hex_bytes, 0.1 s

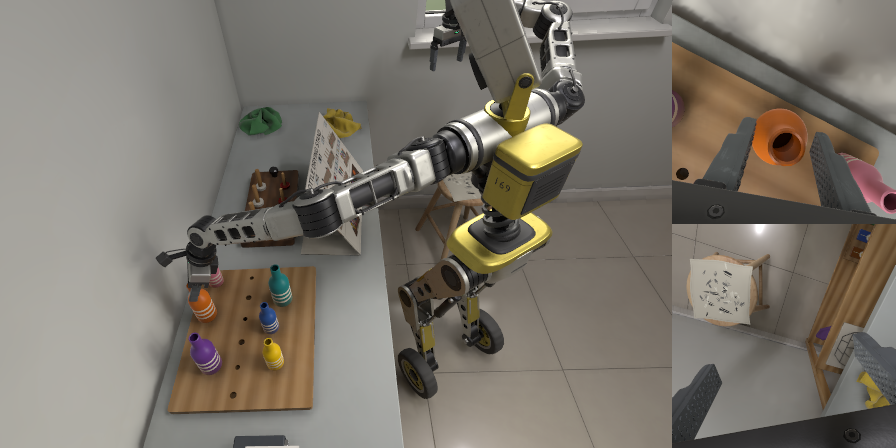R 350 641 1358, 0 100 0, -86 0 -51, 110. L -415 854 596, -39 91 -11, -27 0 96, 46. Base. Camera 1003, -4 73 69, 100 5 0

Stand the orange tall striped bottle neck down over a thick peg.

8008008008008008000007FE802806800800800F17800800800
